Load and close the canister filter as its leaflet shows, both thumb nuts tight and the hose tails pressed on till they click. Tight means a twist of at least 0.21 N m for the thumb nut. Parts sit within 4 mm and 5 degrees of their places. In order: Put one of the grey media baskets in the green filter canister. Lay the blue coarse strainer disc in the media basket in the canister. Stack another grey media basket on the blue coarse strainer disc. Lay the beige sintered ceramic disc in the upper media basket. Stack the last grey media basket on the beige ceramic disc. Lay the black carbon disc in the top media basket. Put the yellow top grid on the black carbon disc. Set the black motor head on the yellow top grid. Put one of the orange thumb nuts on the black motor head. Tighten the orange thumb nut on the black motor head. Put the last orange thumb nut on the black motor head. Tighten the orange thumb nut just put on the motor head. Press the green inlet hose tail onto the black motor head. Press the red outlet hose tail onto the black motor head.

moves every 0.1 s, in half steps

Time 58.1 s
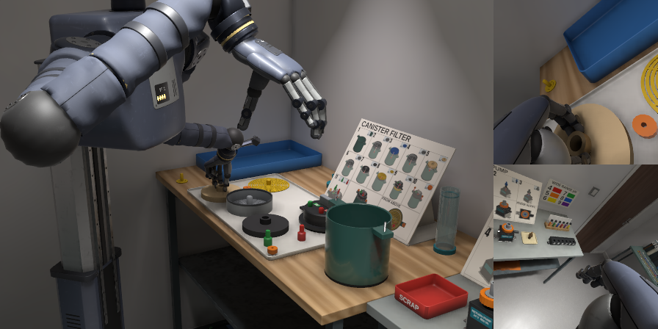C518 R512552467500600500595500470096t515488623i521606624m504606625r487607622l472604602e436542426 L474670726500600500554500416027t515475624i524434625m506432626r490460562l479461556e425599657

L500464500500502500500t501487497m500508497r500500497l500500498
L500440497500508500500t501485497i499506499m500509497r500499497l500500498e473474511
L502416493500514500500t501484496l500499498
L509400488500520500500t500484496r500499498l500499498
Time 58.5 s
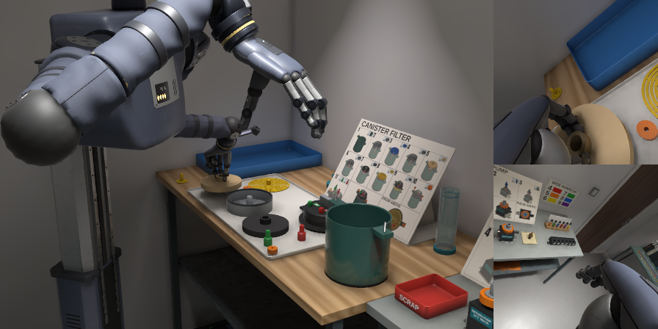C518 R512552467500600500595500470096t515488623i521606624m504606625r487607622l472604602e436542426 L474658726500600500549500413027t515474624i523434625m506432626r490459558l479461553e420594659

L514398479500524500500m500510497r500499498
L521400468500526500500l500499499
L526404459498528501500e478484497
L532412450498530501500m500510496r499499499l500499499e483490495
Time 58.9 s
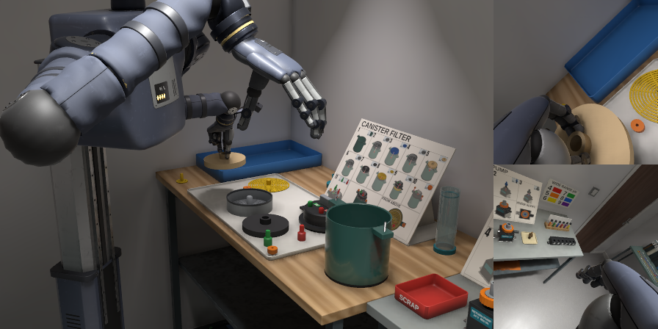C518 R512552467500600500595500470096t515488623i521606624m504606625r487607622l472604602e436542425 L478637720500600500531500405027t515474624i523434625m506432626r490459557l478459551e413589660

L537418443500532500500e488486504
L544426437499532498500e489470521
L550434435499534498500e498466532
L558444434500536500500e510476533
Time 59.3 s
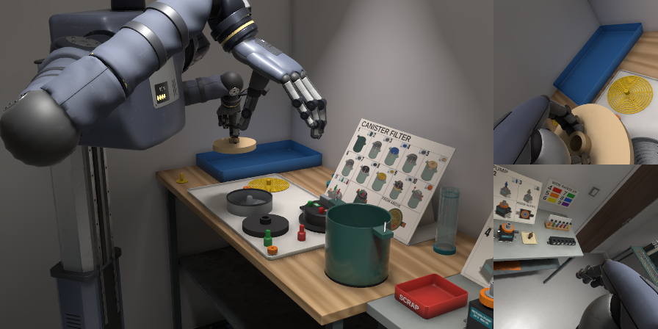C518 R512552467500600500595500470096t515488623i521606624m504606625r487607622l472604602e436542425 L488621706500600500507500400026t515475624i523434625m506432626r490458556l478459551e411583663

L563450435500536500500e527488535
L572458436498536501500e539492540
L577466439497536500500e552494543
L580470440499536498500e560496544
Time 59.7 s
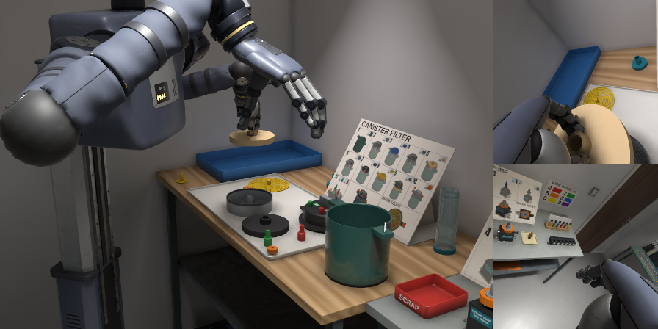C518 R512552467500600500595500470096t515488623i521606624m504606625r487607622l472604602e436542425 L503611692500600500480500402026t515475624i523434625m506432626r490458556l478459551e419581672

L580476437500536500500e567498544
L579480432500536500500e575496540
L578484428499534498500e578494538
L573488422499534498500e582492532
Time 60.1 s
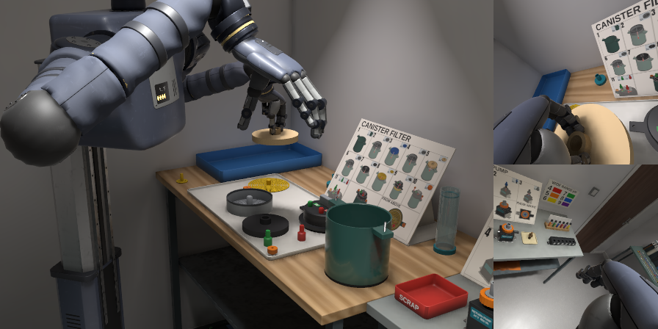C518 R512552467500600500595500470096t515488623i521606624m504606625r487607622l472604602e436542426 L521607678500600500454500411026t515475624i523434625m506432626r490458556l478459551e435580681

L568490418500532500500e585488530
L563494415500532500500e587484526
L557496411499532498500t499484496i500506498r500499500e589480522
L551498406497532500500
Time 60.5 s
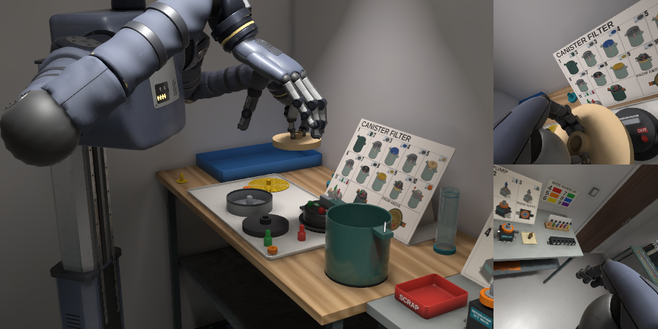C518 R512552467500600500595500470096t515488623i521606624m504606625r487607622l472604602e436542425 L535607660500600501434500425026t515475624i524434625m506432626r490458556l478459551e454577687

L546498403497532500500
L540502399499534498500
L536504397499534498500
L531506397497534500500
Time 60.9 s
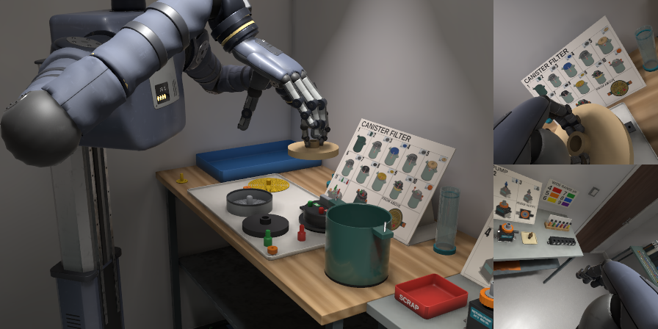C518 R512552467500600500595500470096t515488623i521606624m504606625r487607622l472604602e436542426 L544607638500600501417500444026t514475624i524435625m507432626r490457556l478459551e476570689

L526510398497534500500
L528514397497536500500
L529518395497536500500
L536522397499534498500
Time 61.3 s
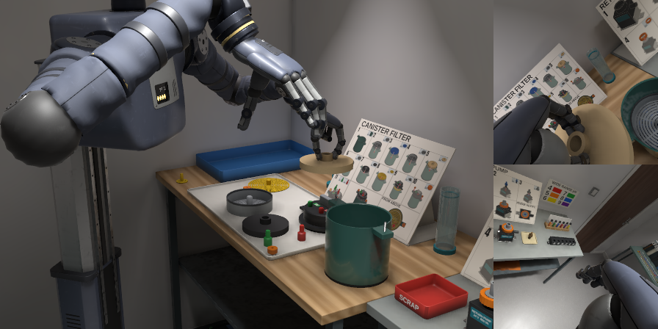C518 R512552467500600500595500470096t515488623i521606624m504606625r487607622l472604602e436542426 L551611616500600500406500467026t514475624i524435625m507432626r490457556l478459551e490580678

L543524403499532498500
L547528407499530498500
L549532413499526498500
L544534427497522500500t502484496m499511496
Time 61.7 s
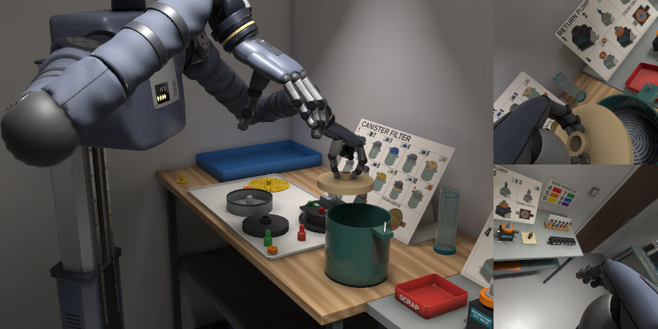C518 R512552467500600500595500470096t515488623i521606624m504606625r487607622l472604602e436542426 L561617596500600501401500489026t514475624i524435625m507432626r490457556l478459551e500590663

L537534443497518500500e513530449
L523530464499510498500e501524466
L509522483499506498500
L501512494
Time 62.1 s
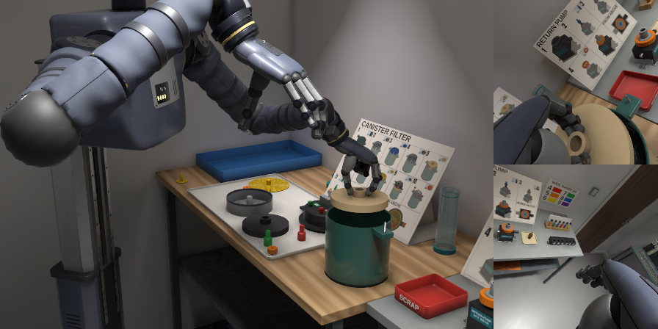C518 R512552466500600500595500470096t515488623i521606624m504606625r487607622l472604602e436542425 L567624588500600500400500498026t515475624i524435625m506432626r490457556l478459551e502594656

hold
hold
hold
L502512499
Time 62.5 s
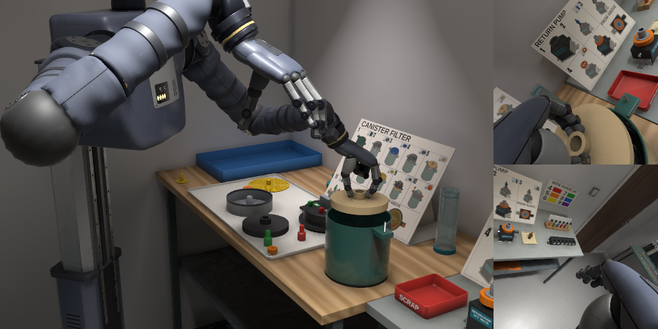C518 R512552467500600500595500470096t515488623i521606624m504606625r487607622l472604602e436542425 L567625588500600500400500499026t515475624i524435625m506432626r490457556l478459551e501595656

L503532495
L502552496
L499564498
L497572500
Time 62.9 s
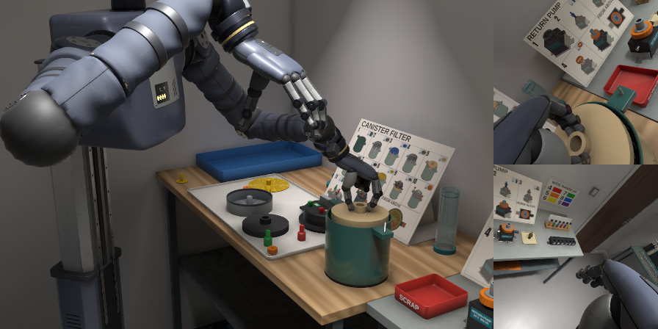C518 R512552467500600500595500470096t515488623i521606624m504606625r487607622l472604602e436542425 L567636587500600500400500499026t515475624i524435625m506432626r490457556l478459551e498597655

L498574501
L500570500
L499562498e489512493
L498548501e493508495
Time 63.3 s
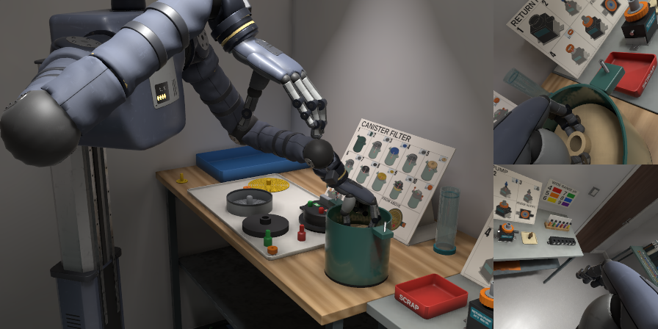C518 R512552467500600500595500470096t515488623i521606624m504606625r487607622l472604602e436542425 L567651587500600500400500499026t515475624i524435625m506432626r490457556l478459551e495601653

L498534501e493506495
L500522500
L500514500
hold
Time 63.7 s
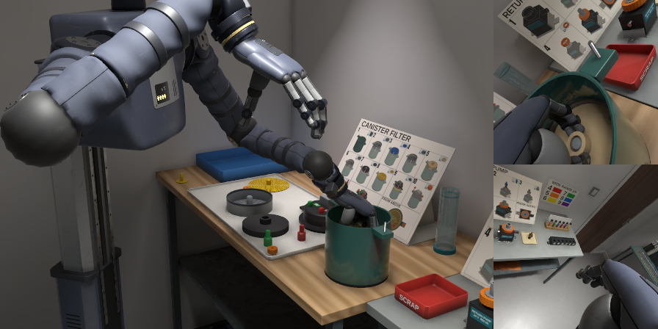C518 R512552467500600500595500470096t515488623i521606624m504606625r487607622l472604602e436542425 L567657587500600500400500499026t515475625i524435625m506432626r490457556l478459551e494602652

hold
Lt500484496m500511495
hold
L498500501t500488497i499503499m500508496
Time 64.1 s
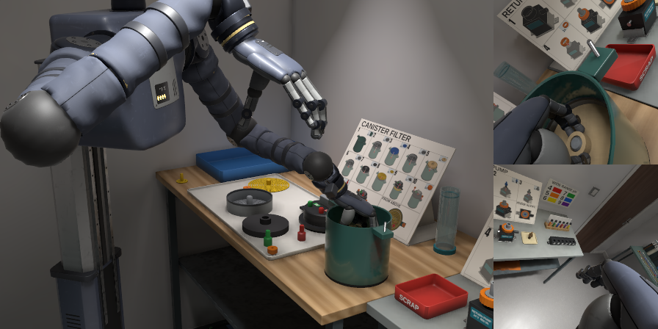C518 R512552467500600500595500470096t515488623i521606624m504606625r487607622l472604602e436542426 L567658587500600500400500499026t515475625i524435625m506432625r490457556l478459551e494602652

Lt500496499i500501500m500503499
L500498500t500501500i500499500m500499501
Lt500502500i500498500m500498501
Lt500503500i500497500m500497500
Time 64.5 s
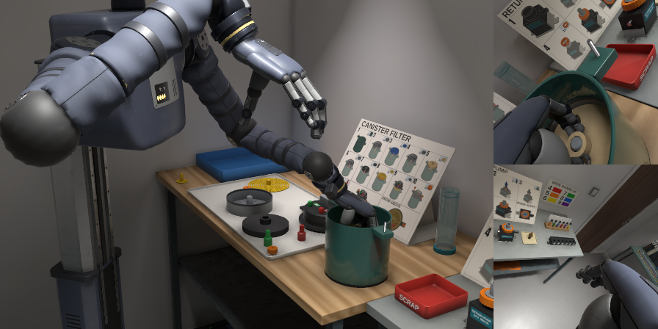C518 R512552467500600500595500470096t515488623i521606624m504606625r487607622l472604602e436542426 L567658587500600500400500499030t515477625i524433625m506431626r490457556l478459551e494602652

Lt500504500i500496500m500496500
Lt500507500i500492500m500493499r500502503l500501504
Lt500505500r500502506l500501503
Li500495501r500500505l501502505
